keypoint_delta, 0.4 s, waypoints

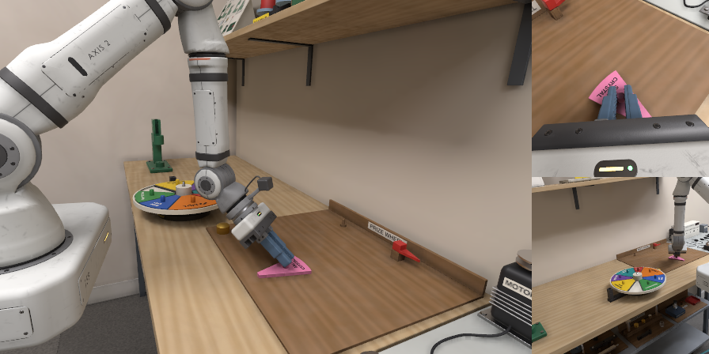R 54 338 603, 70 67 -24, -32 0 -95, 11. Camera 374, 1 26 97, 100 -3 0

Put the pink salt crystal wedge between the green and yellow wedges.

R485397504492509514504508534
